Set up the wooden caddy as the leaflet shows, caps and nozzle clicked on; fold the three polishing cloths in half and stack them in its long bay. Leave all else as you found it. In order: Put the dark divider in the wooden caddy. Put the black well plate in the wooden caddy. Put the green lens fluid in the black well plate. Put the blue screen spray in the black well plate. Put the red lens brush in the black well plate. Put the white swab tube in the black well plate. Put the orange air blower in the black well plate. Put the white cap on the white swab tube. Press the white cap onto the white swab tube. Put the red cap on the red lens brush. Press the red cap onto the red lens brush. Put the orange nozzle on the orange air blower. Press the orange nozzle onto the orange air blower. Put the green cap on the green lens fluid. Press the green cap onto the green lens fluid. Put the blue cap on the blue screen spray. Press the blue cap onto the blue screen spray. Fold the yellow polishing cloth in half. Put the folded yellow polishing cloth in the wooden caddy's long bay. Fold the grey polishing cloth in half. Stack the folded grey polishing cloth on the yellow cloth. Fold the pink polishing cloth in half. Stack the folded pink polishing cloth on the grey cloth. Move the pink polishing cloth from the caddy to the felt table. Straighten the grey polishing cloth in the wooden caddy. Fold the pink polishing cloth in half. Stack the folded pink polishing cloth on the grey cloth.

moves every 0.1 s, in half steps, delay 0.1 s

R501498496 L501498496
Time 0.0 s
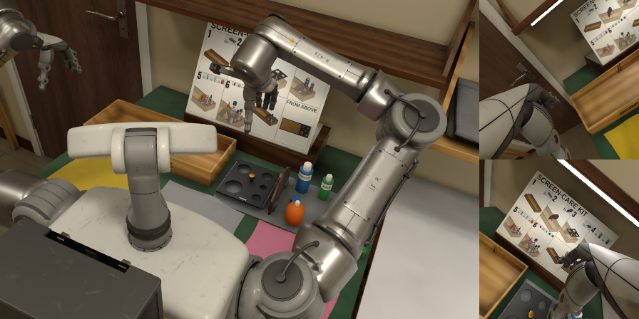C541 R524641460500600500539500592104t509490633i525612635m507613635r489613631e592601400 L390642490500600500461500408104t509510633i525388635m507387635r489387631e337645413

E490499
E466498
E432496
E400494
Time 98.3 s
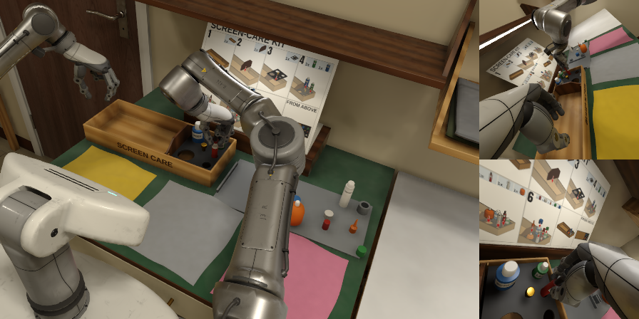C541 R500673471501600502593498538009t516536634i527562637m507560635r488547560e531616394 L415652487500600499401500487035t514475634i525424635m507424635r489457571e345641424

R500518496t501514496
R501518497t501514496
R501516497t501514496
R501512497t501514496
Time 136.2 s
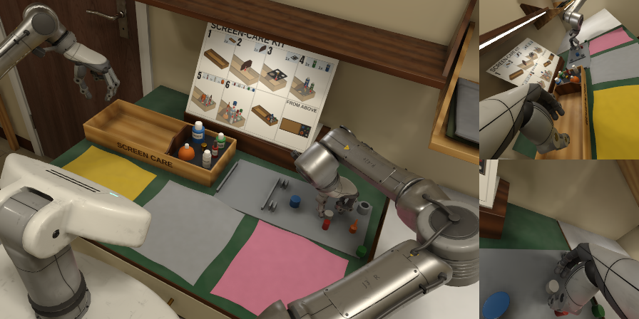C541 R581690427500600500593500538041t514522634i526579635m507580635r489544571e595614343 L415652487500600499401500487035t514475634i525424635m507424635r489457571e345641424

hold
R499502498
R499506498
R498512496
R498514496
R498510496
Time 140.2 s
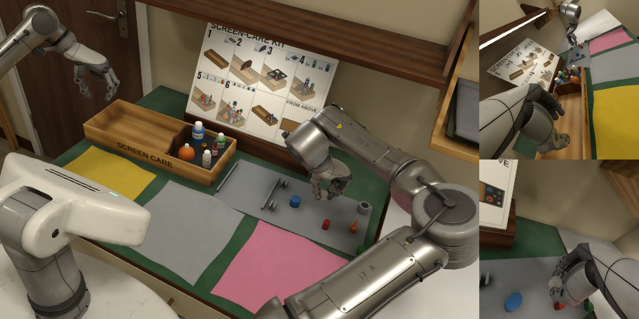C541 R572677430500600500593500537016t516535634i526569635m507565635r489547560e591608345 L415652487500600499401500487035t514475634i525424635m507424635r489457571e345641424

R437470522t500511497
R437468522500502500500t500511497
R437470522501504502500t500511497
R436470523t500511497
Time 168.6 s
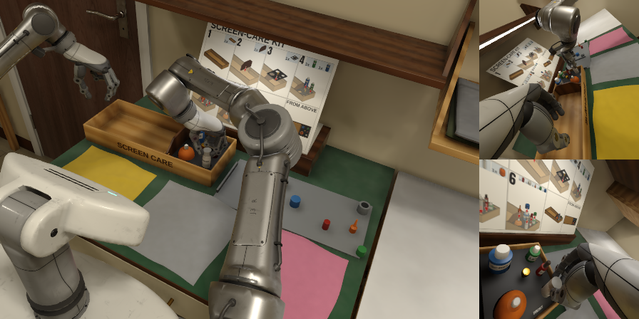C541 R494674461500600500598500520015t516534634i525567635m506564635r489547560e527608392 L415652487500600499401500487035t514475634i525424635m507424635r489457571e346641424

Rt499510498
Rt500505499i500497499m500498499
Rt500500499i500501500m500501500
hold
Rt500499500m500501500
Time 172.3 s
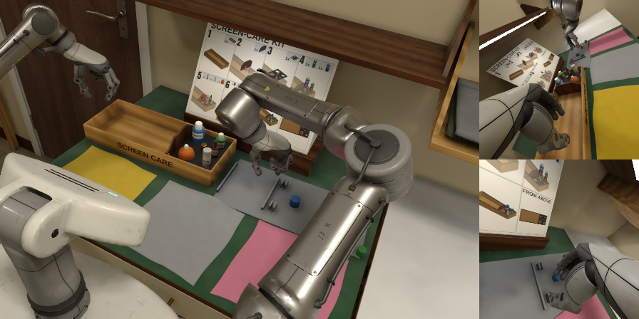C541 R539668437500600501596500530034t514526634i526576636m507576636r489544571e572599365 L415652487500600499401500487035t514475634i525424635m507424635r489457571e345641424

R563506465
R563506465500496500500
R561506465
R561506465499496498500
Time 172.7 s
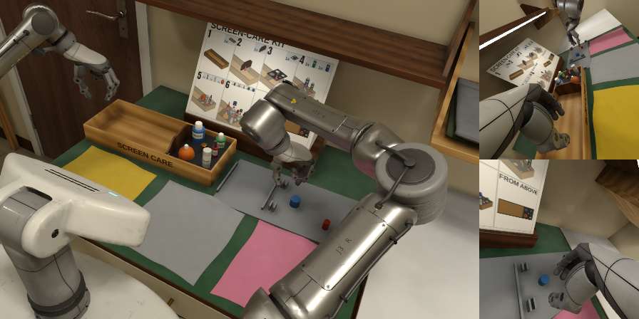C541 R551670430499600500595501533034t514526634i526576636m507576636r489544571e582600354 L415652487500600499401500487035t514475634i525424635m507424635r489457571e345641424

R563506465499496498500
R563506465500496500500
R563506465500496500500
R559506466e528504450
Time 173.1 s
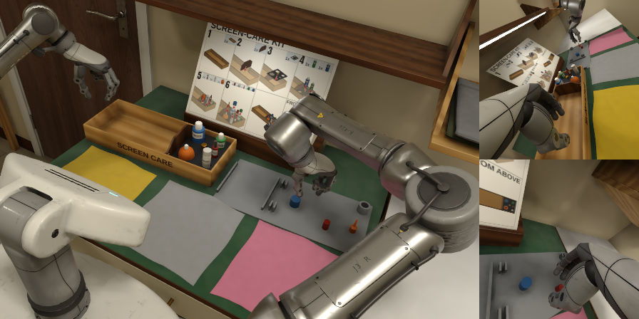C541 R565671423500600500594500535034t514526634i526576636m507576636r489544571e590601342 L415652487500600499401500487035t514475634i525424635m507424635r489457571e345641424

R552512470500496500500
R543522474
R531538481
R519550489
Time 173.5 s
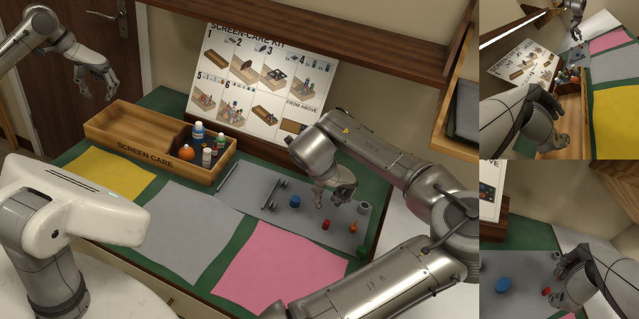C541 R575675418500600500593500537034t514526634i526576636m507576636r489544571e594604334 L415652487500600499401500487035t514475634i525424635m507424635r489457571e345641424

R508554494
R503550497
R501538497
R498528496
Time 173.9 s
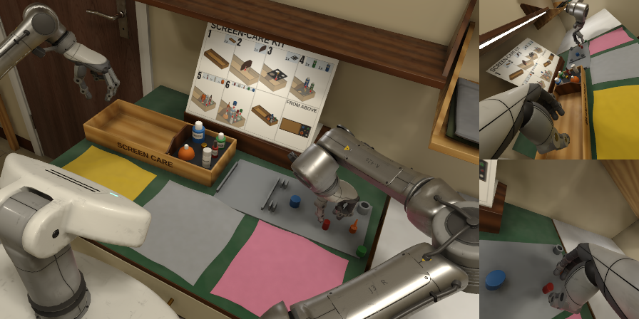C541 R577686417500600500593500537034t514526634i526576636m507576636r489544571e596608336 L415652487500600499401500487035t514475634i525424635m507424635r489457571e345641424

R499514498
hold
hold
hold
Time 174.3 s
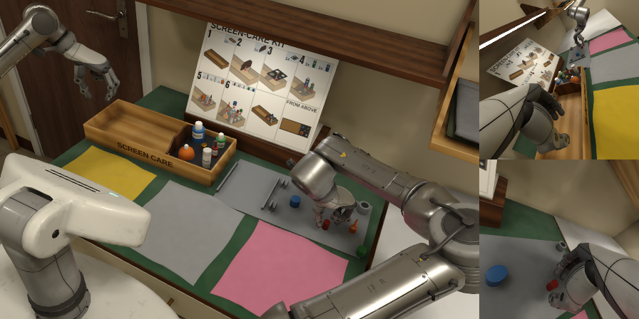C541 R576689417500600500593500537034t514526634i526576636m507576636r489544571e596609337 L415652487500600499401500487035t514475634i525424635m507424635r489457571e345641424

R501500497
R501504497
R499510498
R500512500
R500510500
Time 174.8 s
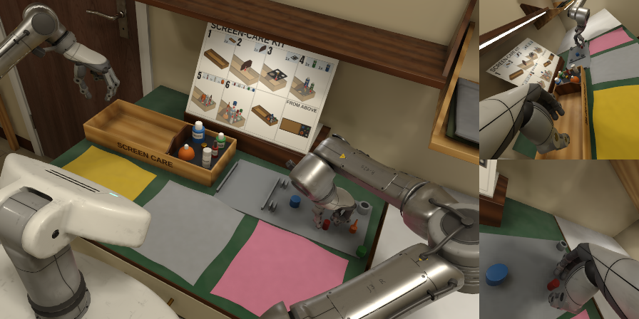C541 R576690417500600500593500537034t514526634i526576636m507576636r489544571e596610337 L415652487500600499401500487035t514475634i525424635m507424635r489457571e345641424

hold
R501500497
R501500497
hold
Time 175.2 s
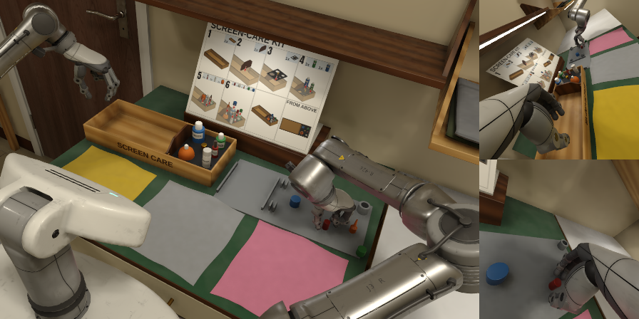C541 R577692417500600500593500537034t514526634i526576636m507576636r489544571e596610338 L415652487500600499401500487035t514475634i525424635m507424635r489457571e345641424

hold
Rt500501500i500498500m500498500
Rt501504501i500494500m500494500
hold
Rt501505500i500494500m500494500
Rt501506500i500494500m500494500
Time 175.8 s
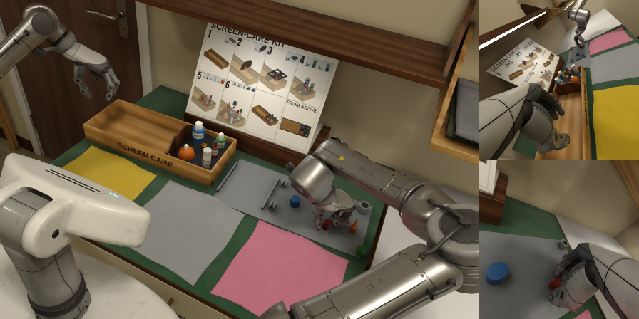C541 R577692417500600500593500537025t515529635i526570636m507570636r489544571e596610338 L415652487500600499401500487035t514475634i525424635m507424635r489457571e345641424

Rt501506500i500494500m500494500
Rt501505500i500494500m500494500
Rt501505500i500494500m500494500
Rm500494500
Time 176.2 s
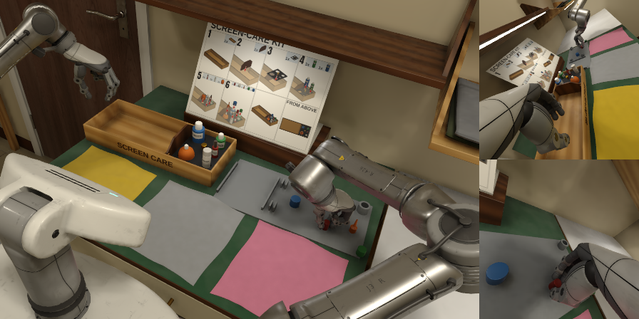C541 R577692417500600500593500537012t516535635i526564636m507563636r489544571e596610338 L415652487500600499401500487035t514475634i525424635m507424635r489457571e345641424

Rt500501499i500499499m500494499
Rt501506498i499496498m500498498
Rt501511497i499494498m500498498r500500498
Rt501512497m500498498r500500497
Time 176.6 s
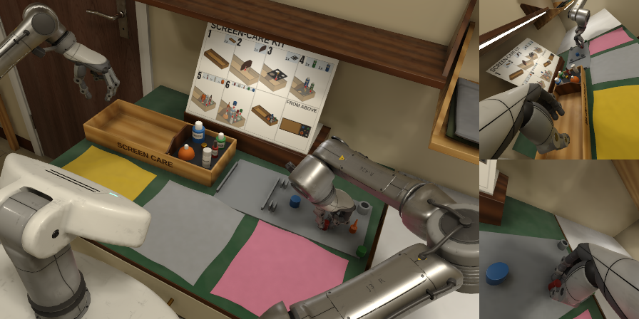C541 R577692417500600500593500537009t516535635i526562635m507560636r489544571e596610338 L415652487500600499401500487035t514475634i525424635m507424635r489457571e345641424

Rt501510497r500500497
Rt501509497m500496498r500500497
Rt501509498i498494498r500500497
hold
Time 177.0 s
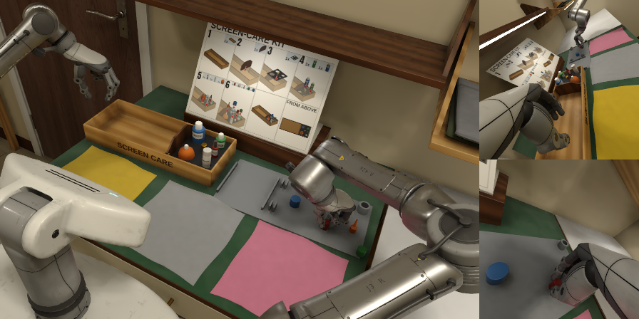C541 R577692417500600500593500537008t516537634i527562636m507560635r489544567e596610338 L415652487500600499401500487035t514475634i525424635m507424635r489457571e345641424

R499496498t501510498r500501497
R499482498t501510497r500501497
R499466498t501510497i499493498m499495498r500501497
R499452498t501510497r500501497
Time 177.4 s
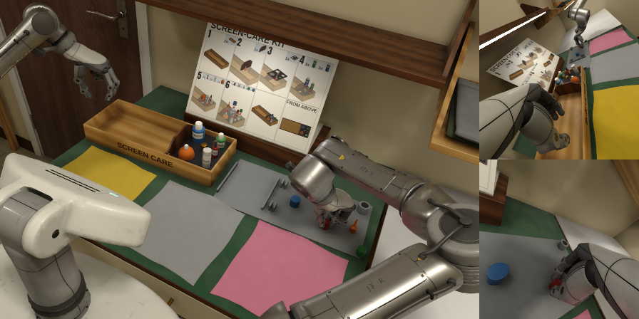C541 R576689417500600500593500537008t516537635i526562636m507560635r489545563e596609337 L415652487500600499401500487035t514475634i525424635m507424635r489457571e345641424

R496444500t501511497e491474495
R483444510t501511497m500495498r500501498
R468450521t501511497r500501499
R455458532500502500500t501511497
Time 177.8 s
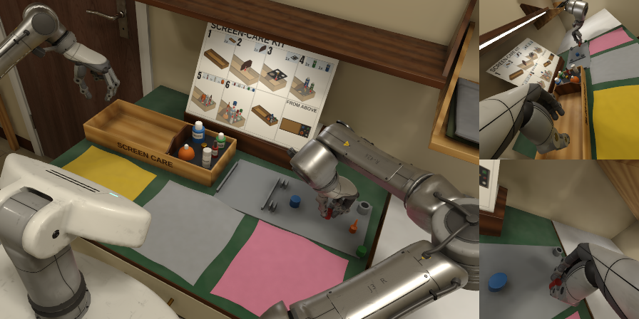C541 R574679419500600500593500537007t516537635i527561636m506560635r489546560e593604338 L415652487500600499401500487035t514475634i525424635m507424635r489457571e345641424

R446464536t501511496
R442466537500502500500t501511496i498493497
R444466537500502500500t501512496
R444466537500504500500t501511496
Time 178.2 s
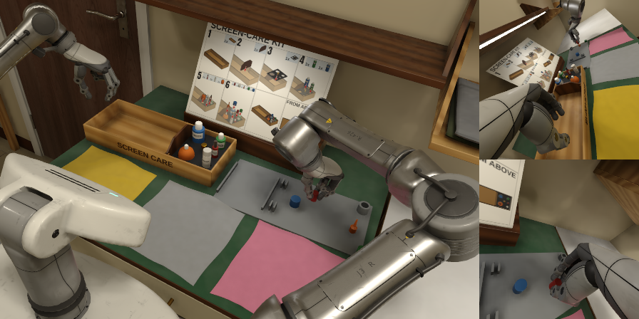C541 R563671427500600500593500536007t516537634i527561636m506560636r489546560e586601348 L415652487500600499401500487035t514475634i525424635m507424635r489457571e346641424

R446466536t501511497
R446466536500502500500t501511497
R444468537t501511497
R442474537500502500500t501512497e448488550
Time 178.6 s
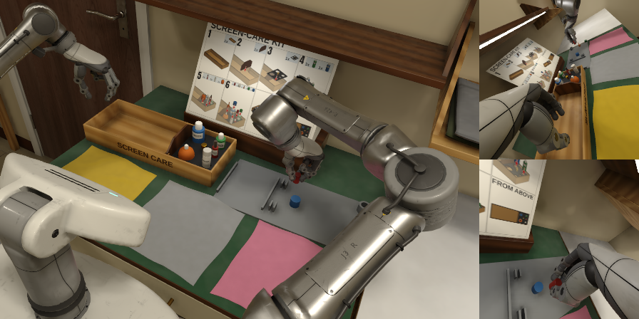C541 R551664435500600499594500534007t516537634i526561635m506560636r489546560e577598359 L415652487500600499401500487035t514475634i525424635m507424635r489457571e345641424

R440480538t501512497m500494497
R441488540t501511497
R439496541t501511496
R439500541503500501500t501512496
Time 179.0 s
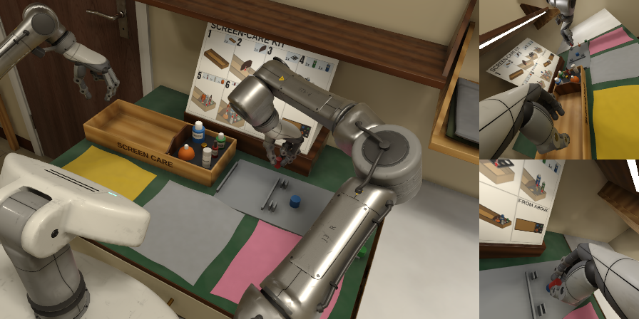C541 R538661444500600499594500533007t516537634i526561635m507560635r489546560e566597369 L415652487500600499401500487035t514475634i525424635m507424635r489457571e345641424

R439498539t501512496m500495498
R439498539t501512497
R440498541t500512497
R439498541t500511497
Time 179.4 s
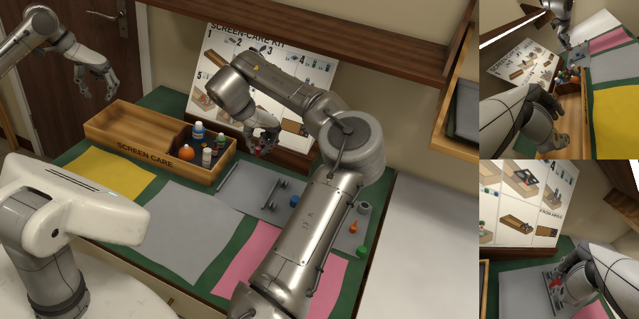C541 R525661453500600499594500533007t516537634i527561635m507560635r489546560e553598378 L415652487500600499401500487035t514475634i525424635m507424635r489457571e345641424

R439498541t500512496
R439500539t500512496
R439500539t500512496
R437498540t500511497
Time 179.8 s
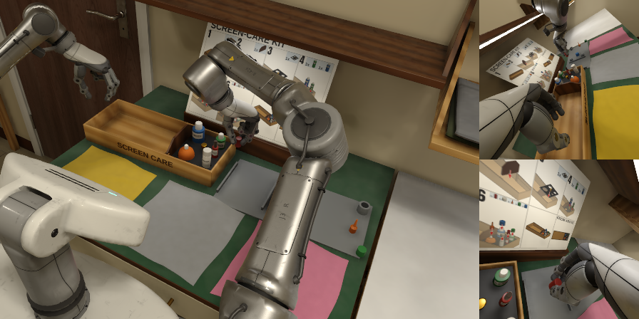C541 R512661462500600499594500533007t516538634i527561636m507560635r489546560e539601386 L415652487500600499401500487035t514475634i525424635m507424635r489457571e345641424

R439498541t500511497
R452506531t500511497
R469516519t500512497
R486522508t500512496
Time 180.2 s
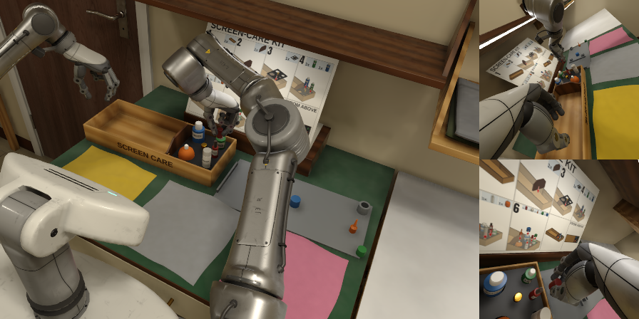C541 R500662470500600499594500533007t516537635i527561636m507560635r489546560e526605391 L415652487500600499401500487035t514475634i525424635m507424635r489457571e346641424

R498520501t500512496
R501512497t500512496
Rt500511497
Rt500511497
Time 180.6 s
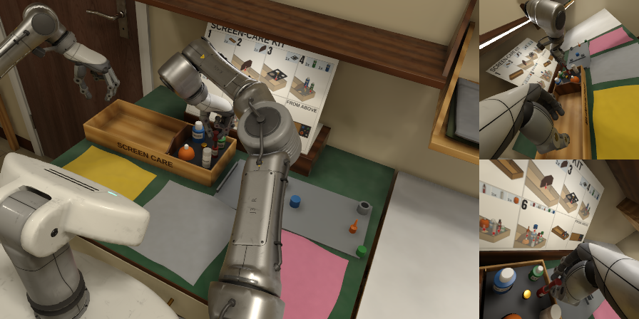C541 R499666471500600500594500533007t516538634i527561636m507560635r489546560e526607392 L415652487500600499401500487035t514475634i525424635m507424635r489457571e346641424

Rt500511497
Rt500512496
R503500497t500512496
R504500498501500497500t500512496
R504502498t500511497
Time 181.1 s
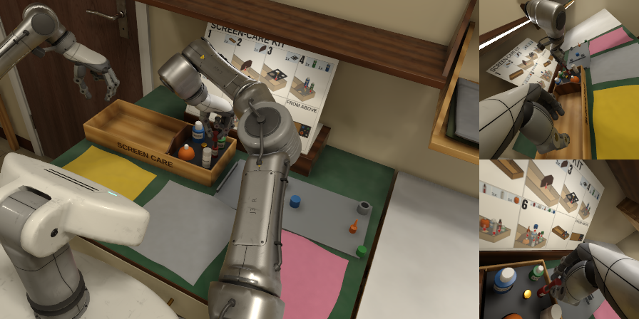C541 R499666471500600500594500533007t516538634i527561636m507560635r489546560e526607392 L415652487500600499401500487035t514475634i525424635m507424635r489457571e345641424

R501504497t500511497
R501506497t500511497
R501506497t500512496
R501508497t500512496
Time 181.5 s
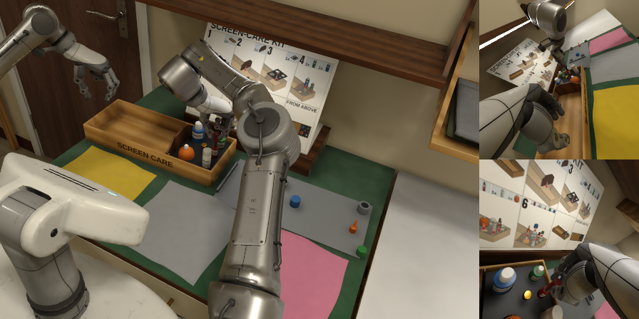C541 R500667471501600500594499533007t516537634i527561636m507560635r489546560e526607392 L415652487500600499401500487035t514475634i525424635m507424635r489457571e346641424

R501508497t500512496
Rt500511497
R503502497t500511497
Rt500511497
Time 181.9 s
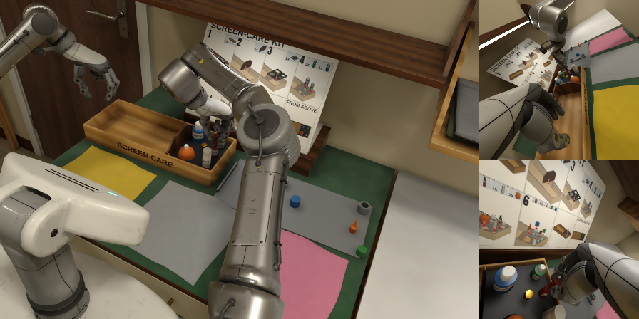C541 R500669471501600500594499533007t516537634i527561636m507560635r489546560e526608392 L415652487500600499401500487035t514475634i525424635m507424635r489457571e346641424

Rt500512496
Rt500512496
Rt500512496
Rt500511497
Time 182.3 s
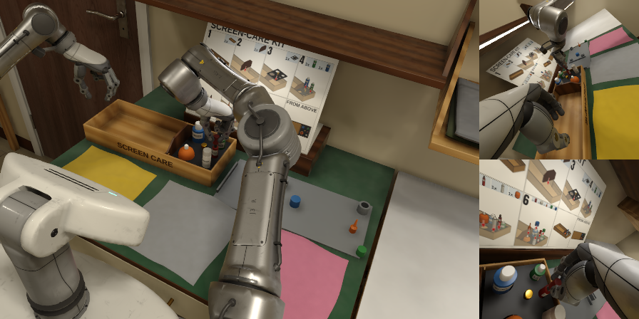C541 R500669471501600500594499533007t516538634i527561636m507560635r489546560e526608392 L415652487500600499401500487035t514475634i525424635m507424635r489457571e346641424

R501500497t500511497
R501504497t500511497
R500510496t500512496
R500514496t500512496
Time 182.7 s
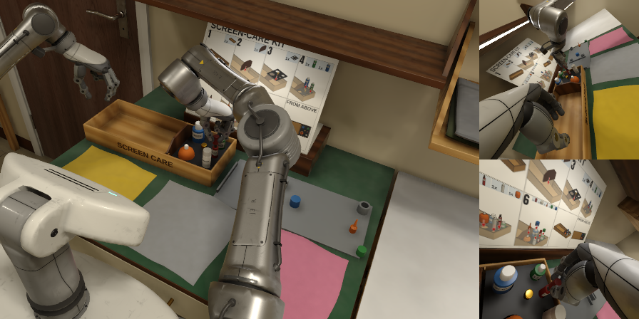C541 R500670471501600500594499533007t516538634i527561636m507560635r489546560e526609392 L415652487500600499401500487035t514475634i525424635m507424635r489457571e346641424

R501512497t500512496
R501508497t500511497
Rt500511497
Rt500511497
